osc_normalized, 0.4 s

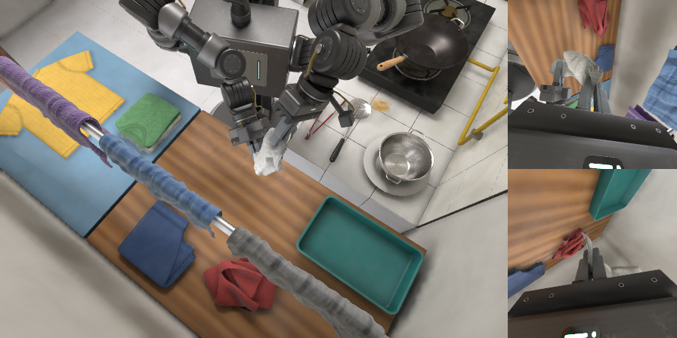R 511 166 964, 73 49 -48, -19 82 54, 4. L 528 202 1167, 42 -38 -82, 62 -54 57, 7. Base. Camera 841 224 1751, -37 -9 -93, -22 98 -1

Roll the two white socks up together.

[0.002, 0.004, 0.007, 0.168, 0.093, -0.098, 1.00, 0.004, -0.004, -0.008, 0.000, 0.000, 0.000, 0.89, 0.000, 0.000, 0.000]
